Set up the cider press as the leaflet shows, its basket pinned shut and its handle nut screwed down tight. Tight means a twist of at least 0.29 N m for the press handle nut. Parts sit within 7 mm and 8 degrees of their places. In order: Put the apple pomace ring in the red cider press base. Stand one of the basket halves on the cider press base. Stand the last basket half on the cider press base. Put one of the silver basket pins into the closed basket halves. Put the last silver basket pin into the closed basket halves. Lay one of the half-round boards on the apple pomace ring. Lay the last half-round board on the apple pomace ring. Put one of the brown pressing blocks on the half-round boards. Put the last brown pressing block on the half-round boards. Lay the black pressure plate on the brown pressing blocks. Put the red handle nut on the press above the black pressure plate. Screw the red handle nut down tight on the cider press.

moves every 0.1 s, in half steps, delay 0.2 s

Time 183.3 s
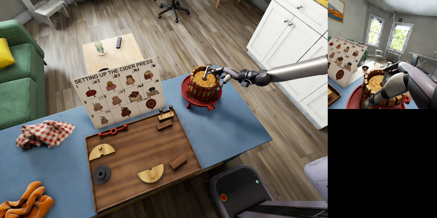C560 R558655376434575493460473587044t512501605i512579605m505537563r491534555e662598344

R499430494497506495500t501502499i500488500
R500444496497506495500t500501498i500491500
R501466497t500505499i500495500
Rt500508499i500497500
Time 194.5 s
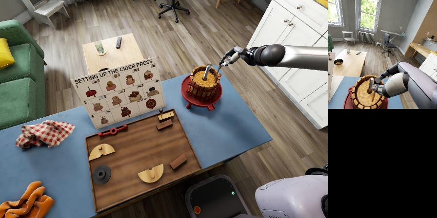C560 R564631384443582509513499599007t513525605i513552605m505538552r492536547e637572306

R553516571500512500500
R532524544
R514520520
hold
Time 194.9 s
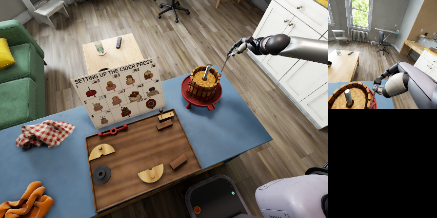C560 R574634398443582512520500598007t513525605i513552605m505538552r492536547e641579313

hold
hold
hold
hold
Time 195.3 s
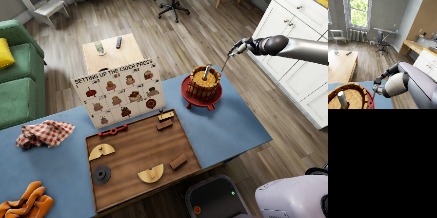C560 R575635399444582512521499598007t513525605i513552605m505538552r492536547e641580314

hold
hold
R496496498
hold
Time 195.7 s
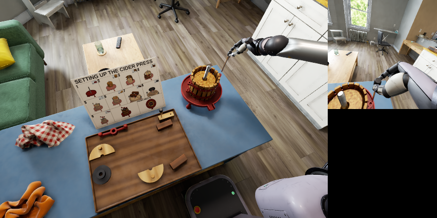C560 R575635399444582512521499598007t513525605i513552605m505538552r492536547e641580314

hold
hold
R497506499
R497514499
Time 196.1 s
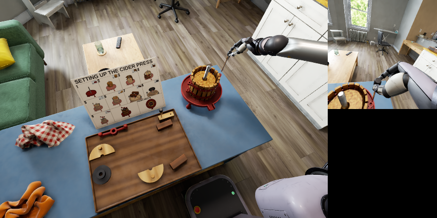C560 R575635399444582512521499598007t513525605i513552605m505538552r492536547e640580314

R496518500
R496516500
R497510499e486494499
Re489494497
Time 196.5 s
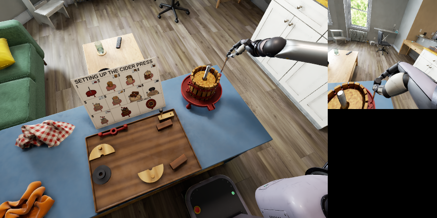C560 R574638400444582512521499598007t513525605i513552605m505538552r492536547e639581314

hold
hold
hold
hold
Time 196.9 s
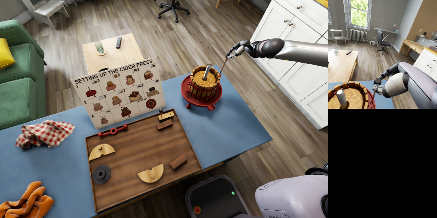C560 R574639400444582512521499598007t513525605i513552605m505538552r492536547e638580314

hold
R498502497
R498508497
R498514497
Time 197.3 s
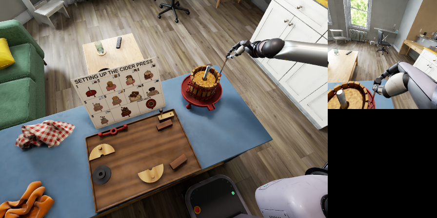C560 R574639400444582513521499598007t513525605i513552605m505538552r492536547e638580314

R499514498498500501500
R499514498
R499512498
hold
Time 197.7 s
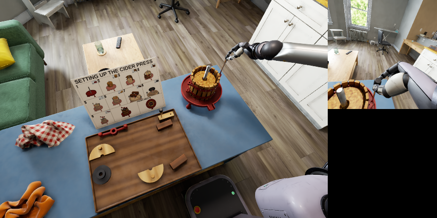C560 R574642400443581512521500598007t513525605i513552605m505538552r492536547e637580315

R496504498
hold
hold
R499498498
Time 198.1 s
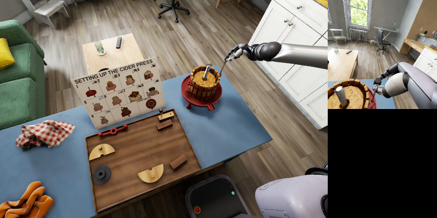C560 R574643400443581512521500598007t513525605i513552605m505538552r492536547e637581315

hold
hold
hold
hold
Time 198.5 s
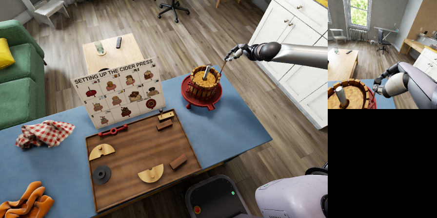C560 R574643400443581512521500598007t513525605i513552605m505538552r492536547e637581315

R501498497
hold
hold
hold
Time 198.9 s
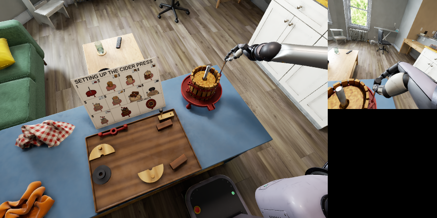C560 R574643400443581512521500598007t513525605i513552605m505538552r492536547e637581315

R496508498
R496520498
R498536497
R499548498
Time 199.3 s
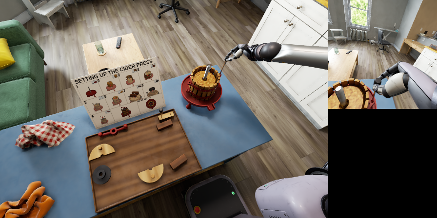C560 R574645400443581512521500598007t513525605i513552605m505538552r492536547e636581315

R499554498
R498554497
R497548495499500498500e466506508
R498538497e503520517
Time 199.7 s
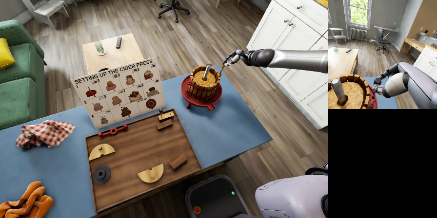C560 R574654400443581512521500598007t513525605i513552605m505538552r492536547e629581316

R499532498
R503528501502502499500
R500528500
R499526498
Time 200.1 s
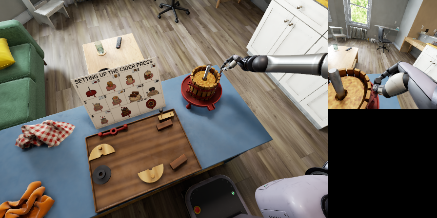C560 R575660400444582512521501598007t513525605i513552605m505538552r492536547e630585319

Rt501509497i501492498
R499506498
hold
hold
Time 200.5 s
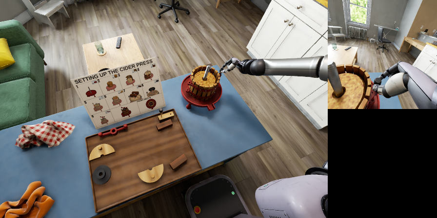C560 R574663400444582512521500598007t513525604i513552606m505538552r492536547e633588321

Rt501507498i501494498
Rt500502500i500498500
Rt500499500i500501500
Rt500498500i500502500
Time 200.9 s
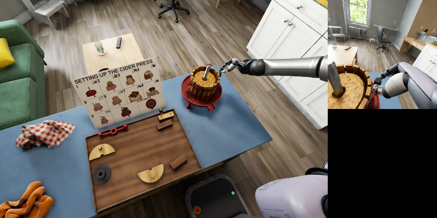C560 R574663400444582512521500598008t513525604i513553606m505538552r492536547e633588321

Rt500497500i500503500
Rt500496500i500504500
Rt500492500i500509500m500499504r500499504
Rt500494500i500507499m500499505
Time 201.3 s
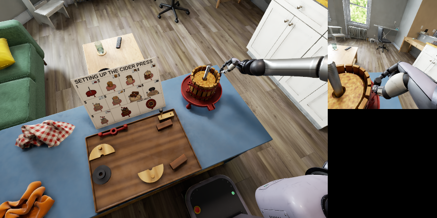C560 R574663400444582512521500598014t513521604i513557606m505538552r492536547e633588321

Rm500500506r500499505
Rm500500505r500499505
Rm500500505r500499504
hold
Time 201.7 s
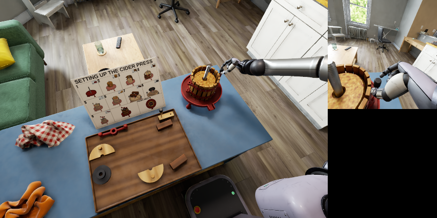C560 R574663400444582512521500598021t513516604i513563605m505537560r492534553e633588321

Rr500500501
hold
hold
R502486496
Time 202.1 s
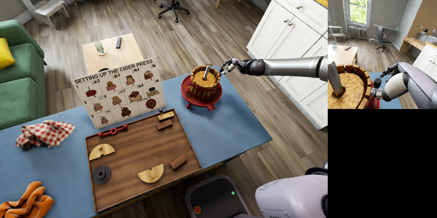C560 R574663400444582512521500598021t513516604i513563605m505537562r492534555e633588321

R509470495
R515454494
R517442493e483454466
R518446494e503466473
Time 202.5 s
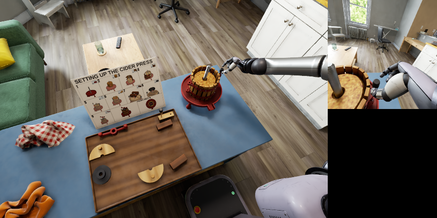C560 R576659399444582512521500598021t513516604i513563605m505537562r492534555e632584319

R513458495
R509476495
R503488498
R499494498
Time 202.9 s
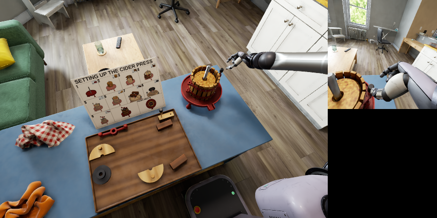C560 R579652399444582512521500598021t513516604i513563605m505537562r492534555e633580315

hold
hold
R485500481500498500500t500499500i500501500
R469502462500494500500e467478482
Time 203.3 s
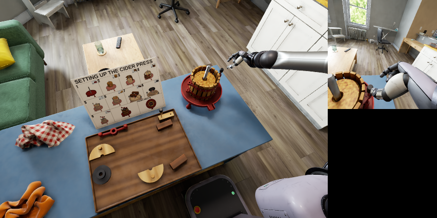C560 R579652399444582512521500598021t513516604i513563605m505537562r492534555e634580315

R445504437500492500500
R428508419502488499500
R415508408502486499500
R408510405503486501500
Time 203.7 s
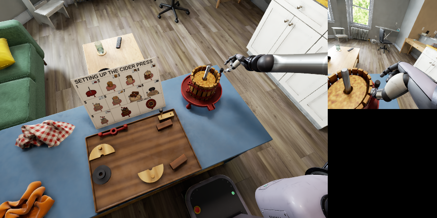C560 R571653390444582510517500599023t513515604i513564605m505537562r492534555e631578313

R400512408502486499500
R395514411502484499500
R392516417502484499500
R390518423500484500500
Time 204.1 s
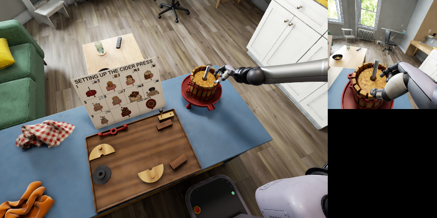C560 R555655374444582506509499600023t513515604i513564605m505537562r492534555e630578314

R385520430500484500500
R382522436500484500500e420522509
R379526443502484499500
R378526448502484499500
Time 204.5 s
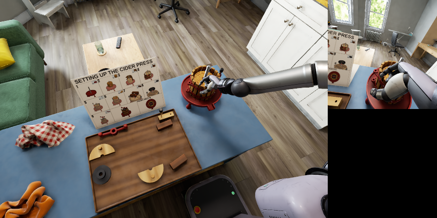C560 R536659362444583501499498600023t513515604i513564605m505537562r492534555e618580315

R374528455500484500500
R374528462500484500500
R375528468502484499500e412558496
R384528475503486501500e420562493
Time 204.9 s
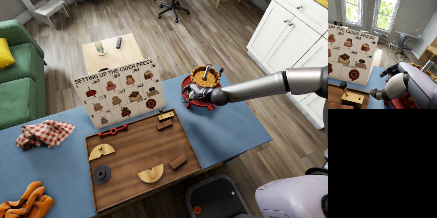C560 R515664354444583496490498599023t513515604i513564605m505537562r492534555e601586314

R407522482501488502500e436554493
R430516487501492502500e451542491
R461506493
hold
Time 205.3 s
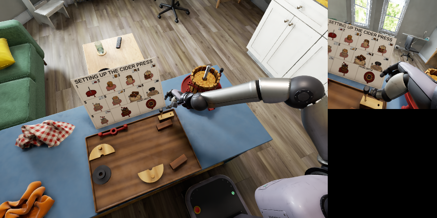C560 R497668350445583492483498598023t513515604i513564605m505537562r492534555e589596313

R496498500
hold
hold
hold
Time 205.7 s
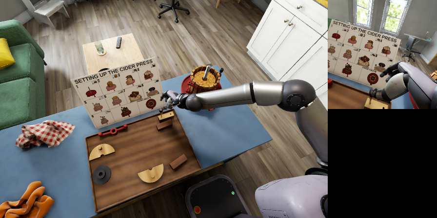C560 R495669350445583492482497598023t513515604i513564605m505537562r492534555e587597313

hold
hold
R502500499
hold
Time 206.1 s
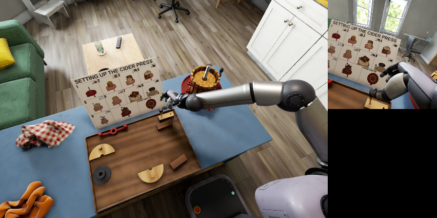C560 R495669350445583492482497598023t513515604i513564605m505537562r492534555e587597313

hold
hold
R498518497
R496536493502498499500
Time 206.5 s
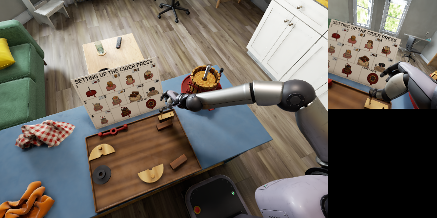C560 R495669350445583492482497598023t513515604i513564605m505537562r492534555e587597313

R493552492e490538510
R493554492e494548517
R495550496e496546516
R498542497e498538513
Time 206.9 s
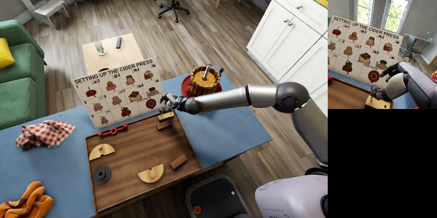C560 R494677349445583492481497598023t513515604i513564605m505537562r492534555e586603314

R499526498e497522506
R501514497
hold
hold
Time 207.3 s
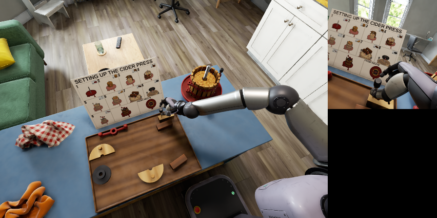C560 R494682349445583492481497598023t513515604i513564605m505537562r492534555e585607316

hold
hold
Rt500505500i500496500
hold
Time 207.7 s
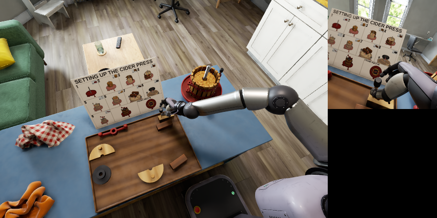C560 R494682349445583492481497598022t513515604i513564605m505537562r492534555e585608316

Rt500505500i500496500
Rt500504500i500496500
Rt500504500
Rt500504500i500496500
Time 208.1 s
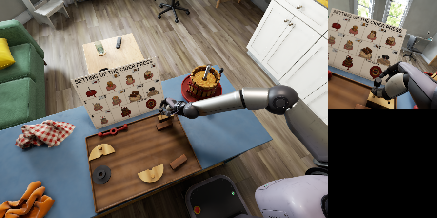C560 R494682349445583492481497598015t513521604i513559605m506537562r492534555e585608316

Rt500504500i500496500
Rt500504500i500496500
Rt500504500i500496500
Rt499500500i500499500
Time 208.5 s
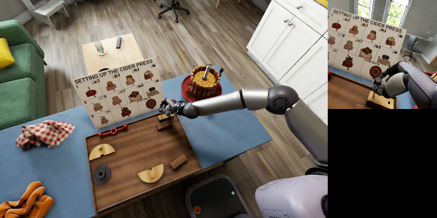C560 R494682349445583492481497598008t513525605i513555605m506537562r492534555e585608316

Rt500504499i501496499
Rt500508497i501492497m500500497r500500498
Ri501493498
Rt501508498i501492498r500500497
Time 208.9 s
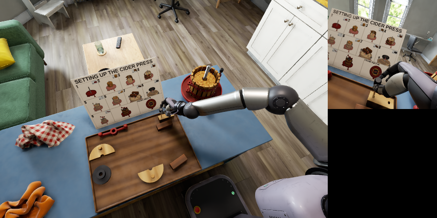C560 R494682349445583492481497598006t513526604i513553605m506537561r492534554e585608316

Rm500500497
Rr500500498
Ri501493498m500500497r500500498
hold
